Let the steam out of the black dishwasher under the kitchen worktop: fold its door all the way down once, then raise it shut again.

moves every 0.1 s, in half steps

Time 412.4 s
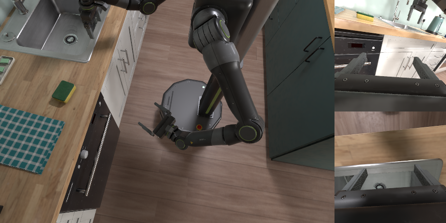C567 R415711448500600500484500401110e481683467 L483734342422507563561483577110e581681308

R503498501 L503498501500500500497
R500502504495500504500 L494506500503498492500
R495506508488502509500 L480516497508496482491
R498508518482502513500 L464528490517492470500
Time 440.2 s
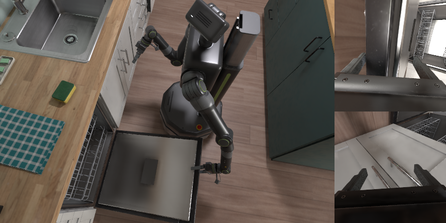C567 R456802471450575456487444419110e530816487 L563880296418557501443418509109e592787331

R501500502 L479440512514522492478
L475436514515524490500
L470434516518526491478
R501500502 L464434518519526495500
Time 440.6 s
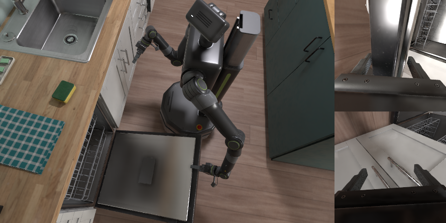C567 R456802471450575456487444419110e530816487 L560866299426563523438422510083e600769322

L461434517521524499496
L458432518523526504500
L455430517522526507493
L453430516519524510500
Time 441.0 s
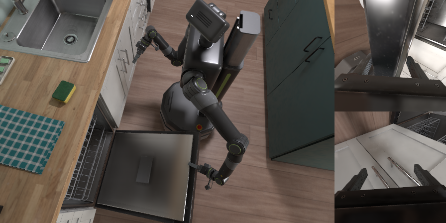C567 R456802471450575456487444419110e530816487 L554852301433558546439422510078e598757313

L449432517518522514490
L453444516516518515500
L458460514512514515500
L468480512506508511497
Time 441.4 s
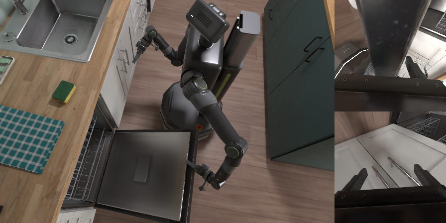C567 R456802471450575456487444419110e530816487 L548841303435548559445417509072e593752307

hold
hold
hold
hold
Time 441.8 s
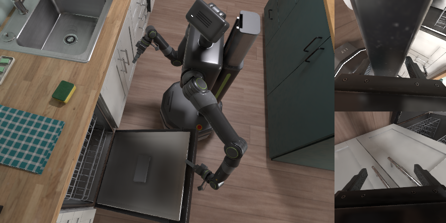C567 R456802471450575456487444419110e530816487 L546841304435548560446416509072e592752306

hold
R501500502 L490498502
hold
hold
L492496501501500502531
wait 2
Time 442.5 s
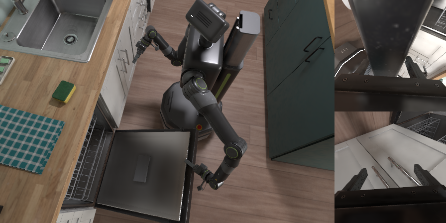C567 R456802471450575456487444419110e530816487 L546841304436547560446416509072e592752306

hold
hold
hold
hold
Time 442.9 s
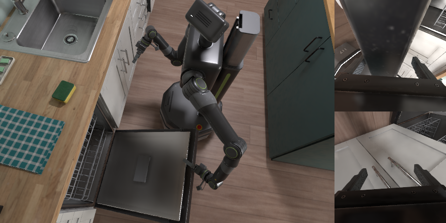C567 R456802471450575456487444419110e531816487 L545841304435547560447416509103e592752306

hold
L508494493
L520486480501500502500
L537476467501500504500
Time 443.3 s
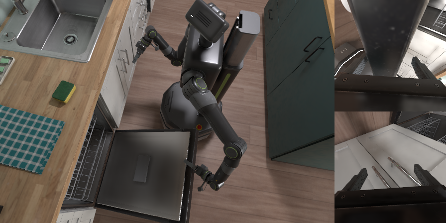C567 R456802471450575456487444419110e530816487 L547840302435546560447415508103e592752306

L550466457504498505500
L558466467506494511500
L558474495505488519500
L554492514502480523500
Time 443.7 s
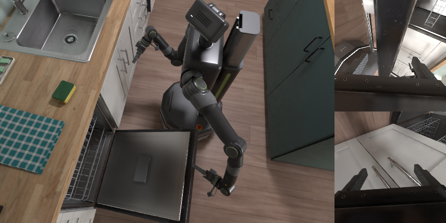C567 R456802471450575456487444419110e530816488 L559834296428538558454411503103e594755308

L549510518497472520500
R500498500 L541528517491470516500
L531546514489470511500
L519560512488468507492
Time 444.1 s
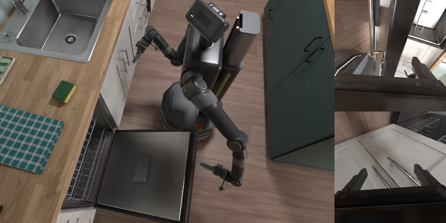C567 R456802471450575456487444419110e530816487 L568839299413531539466406499103e600764319

L509568514487468505500
R501500502 L493574515487468505474
L474574516487470505500
L458568518489472506460
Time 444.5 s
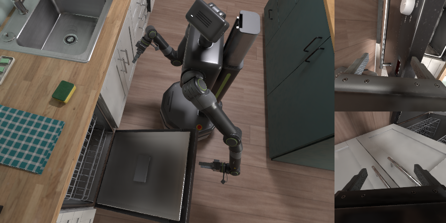C567 R456802471450575456487444419110e530816487 L567855302405529514470404500092e600778329

L445560519493476509468
L436552522494480513469
L430542524497482514500
L426532524497486516491
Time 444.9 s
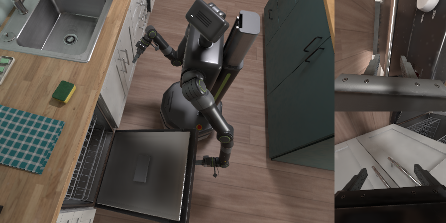C567 R456802471450575456487444419110e530816487 L553867307402521497479402500047e594790337

L421526523497490516500
L424516518499492515500
L432506507498496511500
L444502498499498509500
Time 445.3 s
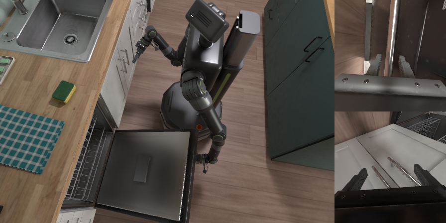C567 R456802471450575456487444419110e530816487 L536871310401510491490400500040e586798340

L456498495498500507500
L473496495
L490496497
hold
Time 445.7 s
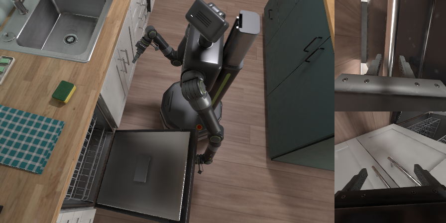C567 R456802471450575456487444419110e530816487 L530871310401507491493400501040e584799339

hold
L500500500501500502460
hold
L500498500500500500500
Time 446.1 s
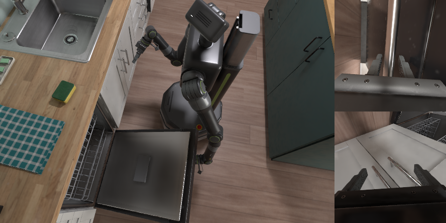C567 R456802471450575456487444419110e530816487 L529871310401506491494400500030e583800339

hold
hold
hold
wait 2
L495476504500506504500
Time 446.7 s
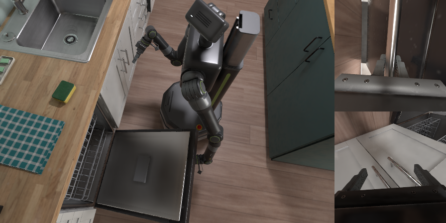C567 R456802471450575456487444419110e530816487 L529872310401507491493400501022e583799339

L485456506501514508500
L469428509503524507500
L457410512503528501500
L449400513500526494500
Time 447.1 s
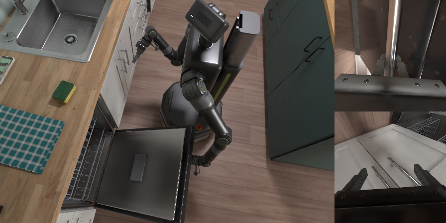C567 R456802471450575456487444419110e530816487 L522857312400506508494400501022e592789333

L447404512499520487500
L442406511499512485500
L440410510499508487500
L436412511499506492500
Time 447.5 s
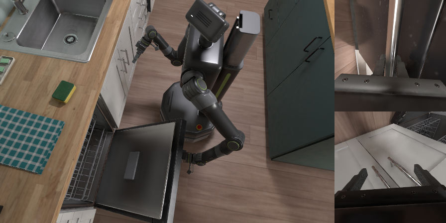C567 R456802471450575456487444419110e530816487 L510839314403519515481402503022e599768321

L431412511500506496500
L426414513502506499500
L424416514502506506500
L420418515502508510500
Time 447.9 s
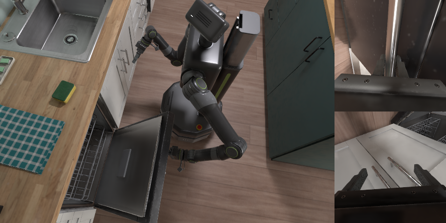C567 R456802471450575456487444419110e530816487 L495822317404522518479402503022e593753307

L416422515504508511500
L412424516503510514500
L410428517504512516500
L407432520505518518500
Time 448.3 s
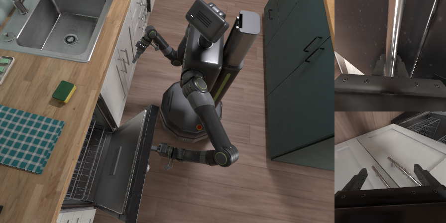C567 R456802471450575456487444419110e530816487 L477807320405514527486401502021e577745296

L407436520506524517500
L412442521504530511500
L418450520503534507500
L430460518504534499500
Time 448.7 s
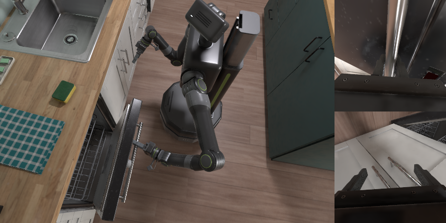C567 R456802471450575456487444419110e530816487 L460797325413508548491400501022e558739289

L438468517502534489500
L446476516501530480500
L450480515501524474500
L454484513501520470500
